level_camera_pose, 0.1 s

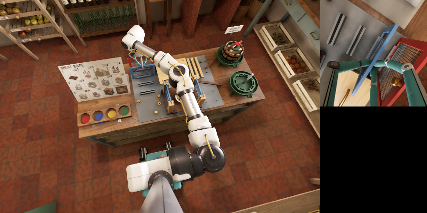R -137 918 679, 0 100 0, -21 0 98, 2, tips 0 -12 199, 4 3 199, -5 3 199. Base. Camera 1072, 0 93 36, 100 0 0
R466729420500600500479500598002t500500500i500500500m500500500 B500500500

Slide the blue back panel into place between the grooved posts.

R466729420500600500479500598024t500520492i476485487m524485486
